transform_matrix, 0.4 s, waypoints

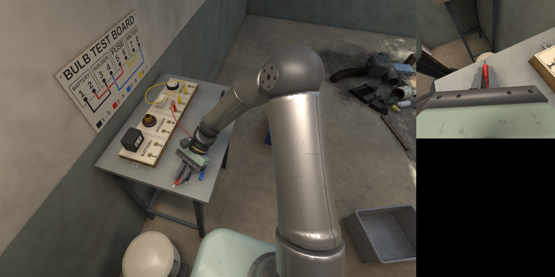R 256 362 836, -70 30 -65, 38 92 0, 11. Camera 2 172 1504, 55 18 -81, 31 -95 0
matrix: -0.598 0.384 -0.704 0.256 0.244 0.923 0.296 0.362 0.764 0.005 -0.646 0.836; gripper: 0.011

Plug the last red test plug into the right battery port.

matrix: -0.687 0.309 -0.658 0.263 0.172 0.948 0.266 0.369 0.706 0.070 -0.705 0.874; gripper: 0.000
